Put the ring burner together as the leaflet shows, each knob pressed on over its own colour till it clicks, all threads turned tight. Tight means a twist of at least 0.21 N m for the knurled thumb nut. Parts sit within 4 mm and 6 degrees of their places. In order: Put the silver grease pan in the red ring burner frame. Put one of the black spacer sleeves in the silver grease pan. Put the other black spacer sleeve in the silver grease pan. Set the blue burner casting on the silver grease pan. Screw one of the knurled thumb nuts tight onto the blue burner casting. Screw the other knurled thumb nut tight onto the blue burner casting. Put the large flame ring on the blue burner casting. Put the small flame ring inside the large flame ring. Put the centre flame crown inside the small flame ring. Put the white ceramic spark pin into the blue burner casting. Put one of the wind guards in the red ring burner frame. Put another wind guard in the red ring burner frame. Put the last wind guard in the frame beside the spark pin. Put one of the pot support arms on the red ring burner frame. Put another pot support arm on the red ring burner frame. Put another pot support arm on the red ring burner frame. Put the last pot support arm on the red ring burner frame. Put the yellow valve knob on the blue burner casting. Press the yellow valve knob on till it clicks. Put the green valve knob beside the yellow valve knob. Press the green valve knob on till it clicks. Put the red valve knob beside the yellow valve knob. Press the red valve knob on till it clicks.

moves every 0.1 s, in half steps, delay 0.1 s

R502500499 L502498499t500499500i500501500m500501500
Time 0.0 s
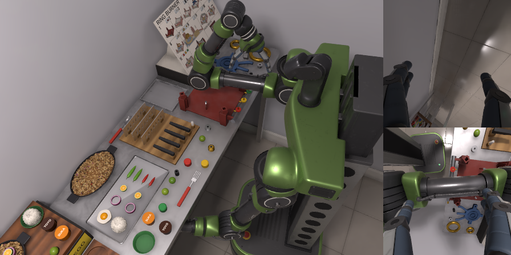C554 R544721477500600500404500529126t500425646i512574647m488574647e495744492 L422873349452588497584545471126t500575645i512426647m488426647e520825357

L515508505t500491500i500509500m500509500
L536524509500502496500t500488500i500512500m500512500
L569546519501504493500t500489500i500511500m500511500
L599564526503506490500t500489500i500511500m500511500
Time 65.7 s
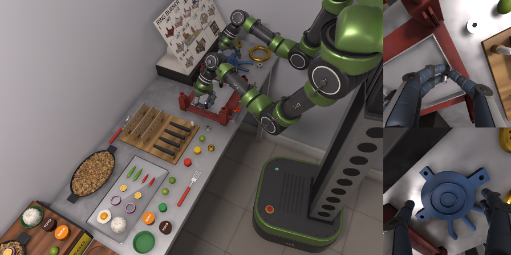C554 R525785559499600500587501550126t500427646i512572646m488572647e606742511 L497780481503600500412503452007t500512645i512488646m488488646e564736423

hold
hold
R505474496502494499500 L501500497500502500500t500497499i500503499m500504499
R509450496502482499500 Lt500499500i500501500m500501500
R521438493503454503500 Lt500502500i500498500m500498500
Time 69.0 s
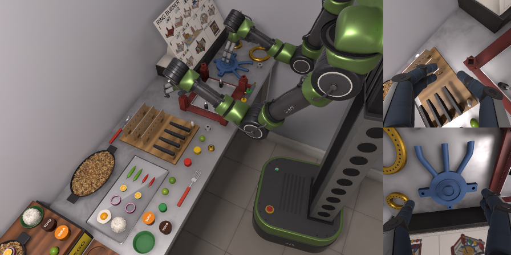C554 R530771558485599500468495405126t500427646i512572646m488572647e607743505 L467753474459586529587528541037t500528645i512473646m488473647e547732413

R471580508510430503500 L568482388510406431500
R482578503505458502500 L572486371499402435500
R492560501503478503500 L577490360491400441500
R497534499 L577494360483396449500
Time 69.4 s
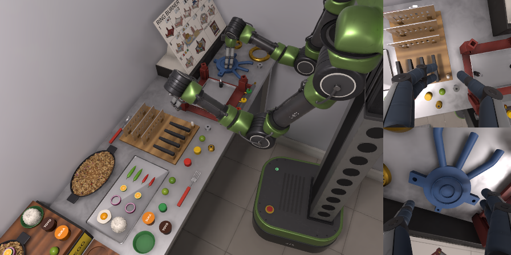C554 R526782559486599499505500400126t500427646i512572646m488572647e611743503 L478751456480596518558497581037t500528645i512473646m488473647e553736405

L572494369482394456500
L557494390484390467500
L538492413489388479500
R502500499 L521498435493388488500
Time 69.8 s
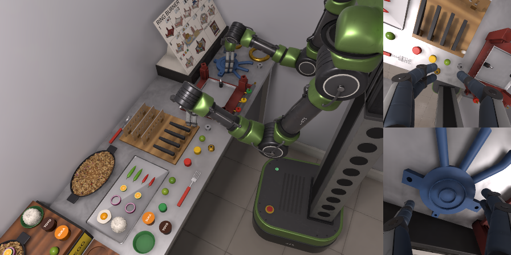C554 R525785559485599499507500400126t500427646i512572646m488572647e611743503 L488750437496600504511496599037t500528645i512473646m488473647e560739400

L509506449496396495500
L503516466497424499500
L501522482
L501518493500482500500
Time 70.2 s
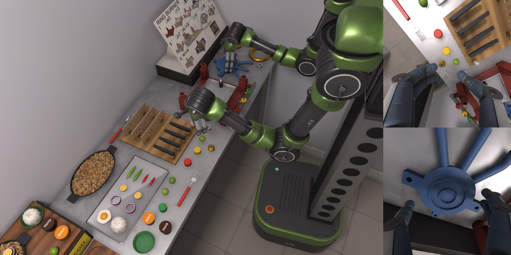C554 R525785559485599499507500400126t500427646i512572646m488572647e611743503 L490751428500600500456500590037t500528645i512473646m488473647e569742397

L501510497
hold
hold
L502500499
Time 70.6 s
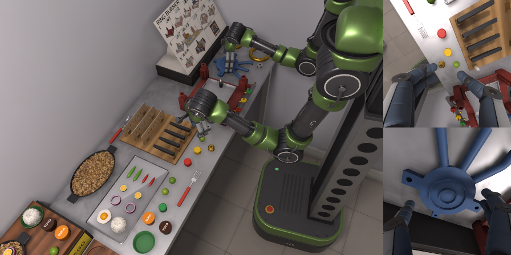C554 R525785559485599499507500400126t500427646i512572646m488572647e611743503 L490753428501600500449500586037t500528645i512473646m488473647e571742396

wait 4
R503500501 L503500501
hold
hold
hold
R506506498499500498500t500504500i500495500m500496500
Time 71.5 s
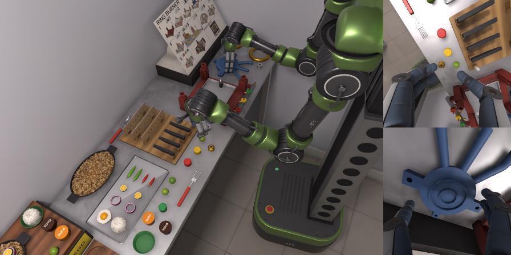C554 R525785559485599499507500400126t500427646i512572646m488572647e611743503 L490754428500600500449500586037t500528645i512473646m488473647e571742396

R507514497t500505500m500495500
R507522497i500495500m500495500
R506526498499500498500t500504500i500495500m500495500
Rt500504500i500495500m500495500
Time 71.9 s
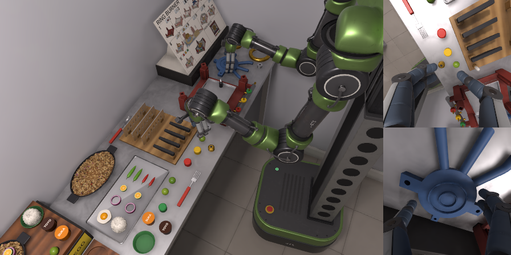C554 R526788559486599499507500400117t500432646i512566647m488566647e612743503 L490754428500600500449500586037t500528645i512473646m488473647e571742396

Rt500504500i500495500m500496500
R502504499t500504500i500495500m500496500
Rt500502500i500501500m500501500
Rt500517502i500487502m500487502
Rt500536501i500472502m500472502
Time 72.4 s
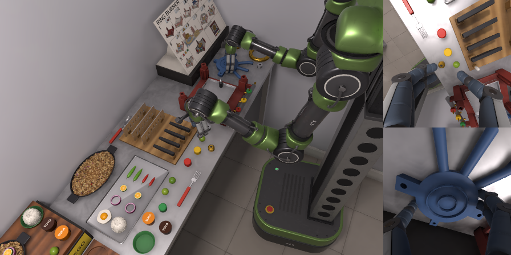C554 R526790559486599499507500400107t500438646i512562647m488562647e612743503 L490754428500600500449500586037t500528645i512473646m488473647e571742396

Rt500550496i500459499m500459499
R502496499
R502482499t500550494i500458498m500458498
R502460499
R502420499
R501384497
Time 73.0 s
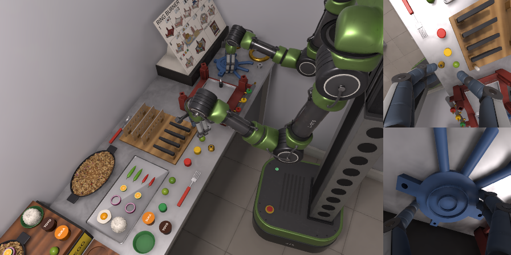C554 R526788559487599499507500400105t500439646i512562647m488562647e612743503 L490754428501600500449500586037t500528645i512473646m488473647e571742396

R499360487
R494348470 L503498497
R482368434
R469396398499500498500
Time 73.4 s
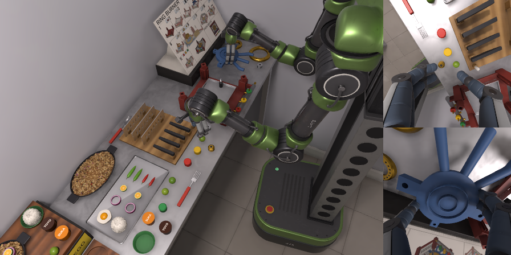C554 R526768556486599499507500400105t500439645i512562647m488562647e607743504 L490753428500600500449500586037t500528645i512473646m488473647e571742396

R457436364
R450462346500500496500
R448480336
R446490332
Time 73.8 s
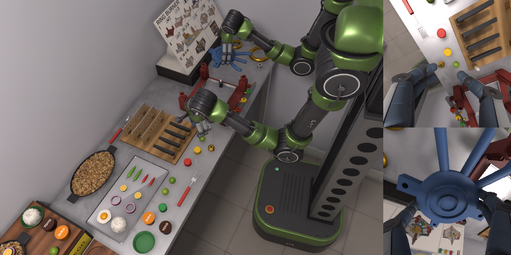C554 R519758536487599500507501400105t500439645i512562647m488562647e602742502 L490753428500600500449500586037t500528645i512473646m488473647e571742396

R446494332
R448500337498500496500
R456526360
R466552391
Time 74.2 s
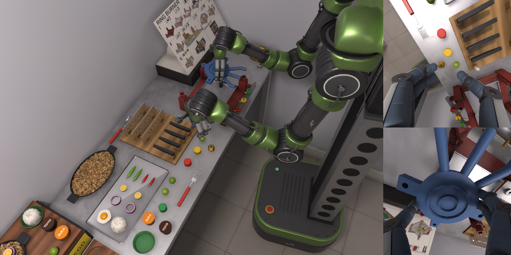C554 R511758513488599500507501400105t500439645i512562647m488562647e597741497 L490754428500600500449500586037t500528645i512473646m488473647e571742396

R479556433
R493546466
R500524489
hold
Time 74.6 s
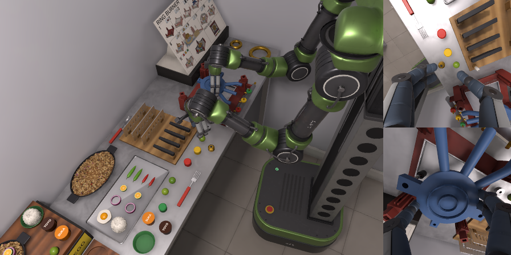C554 R506767499489599501507501400105t500439645i512562647m488562647e595740494 L490754428501600500449500586037t500528645i512473646m488473647e571742396

hold
hold
hold
R504494500498500496500
R506498500498500494500
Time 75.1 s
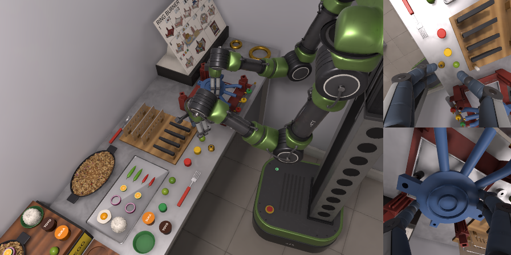C554 R507769499489599500507501400105t500439645i512562647m488562647e595740494 L490754428500600500449500586037t500528645i512473646m488473647e571742396

R506504500
R504510500
R503514501
R503512501
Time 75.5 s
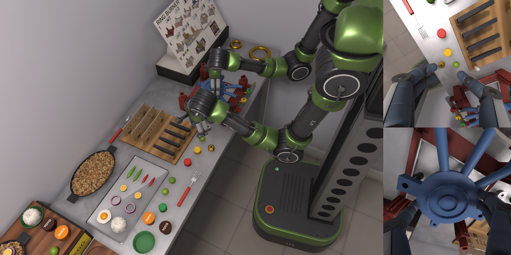C554 R507770499491600499507500400105t500439645i512562647m488562647e595740494 L490754428500600500449500586037t500528645i512473646m488473647e571742396

R503506501
hold
hold
R504492498
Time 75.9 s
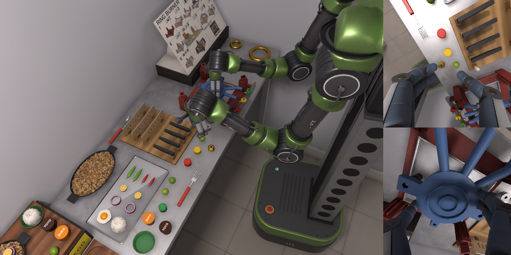C554 R507773499492600499507500400105t500439645i512562647m488562647e596740494 L490754428500600500449500586037t500528645i512473646m488473647e571742396

hold
R504492498499500498500
R502494499
R502506499
R502518499
R503520501
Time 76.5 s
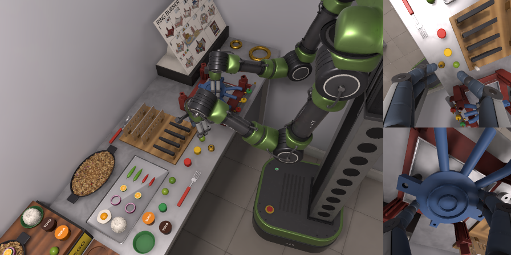C554 R507774499492600499507500400105t500439645i512562647m488562647e596740494 L490754428500600500449500586037t500528645i512473646m488473647e571742396

R503514501
hold
R504498498
hold
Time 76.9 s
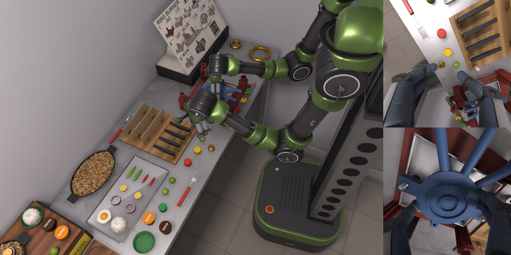C554 R507777499492600499507500400105t500439645i512562647m488562647e596741494 L490754428500600500449500586037t500528645i512473646m488473647e571742396

hold
R502502499t500538499i500468501m500468501
Rt500513502i500489502m500489502
Rt500499500i500501500m500501500
R502498499t500498500i500502500m500502500
R502488499t500497500i500503500m500503500
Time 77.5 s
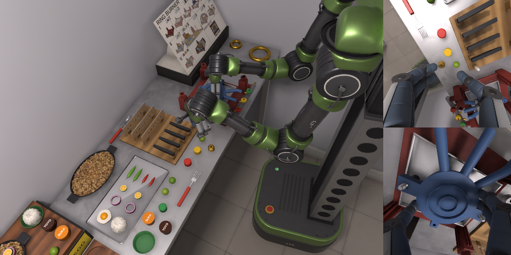C554 R507778499492600499507500400109t500437645i512563647m488564646e596740494 L490753428500600500449500586037t500528645i512473646m488473647e571742396

R502468499t500497500i500504500m500504500
R500432500t500489500i500510500m500509500
R498398501501498502500i500507500m500507500
R492376506503496507500t500493500
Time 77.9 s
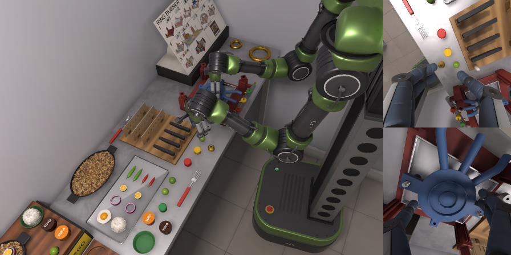C554 R507772499492600499507500400125t500429645i512571647m488571646e594740494 L490754428500600500449500586037t500528645i512473646m488473647e571742396

R491372510505492511500
R521396519505490513500
R562434531506492510500 L506500504
R606484537504496505500 L525502520498506501500
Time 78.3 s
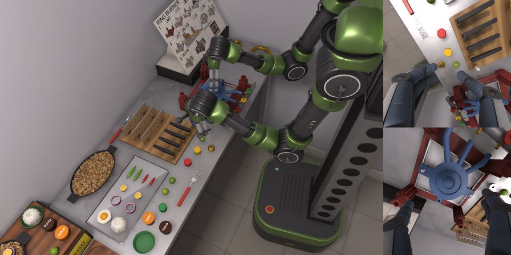C554 R507753501486599501511502401126t500425645i512573647m488573646e593740494 L490754428501600500449500586037t500528645i512473646m488473647e571742396

R634524536501500497500t500501500 L553506539498512501500
R650550534499504492500 L586514566497520503500
R655562529497506488500 L612520588497528503500
R657566529496508484500 L628524601496532502500
